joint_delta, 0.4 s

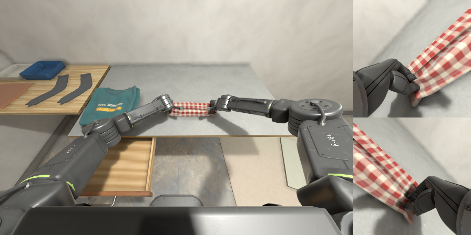R joints 80 37 -114 75 46 -33 69, 640 -226 816, 4 0 -100, 100 3 4, 1, tips 13 26 105, 18 40 105, 3 40 105, -11 40 103, -23 40 92. L joints 58 14 -76 66 26 -59 60, 643 39 817, 4 0 -100, -100 2 -4, 0, tips 14 -29 105, 18 -43 106, 2 -41 106, -10 -38 102, -23 -40 92. Torso joints 738. Base. Head 0 52. Camera 128 -1 1401, 62 0 -79, 0 -100 0

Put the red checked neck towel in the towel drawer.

R554513500526596463426499t505535482i496481489m501491495r500499500l500500500 L533509522531549443466499t504464481i497520490m503511494r500500500l500500500 B500500500
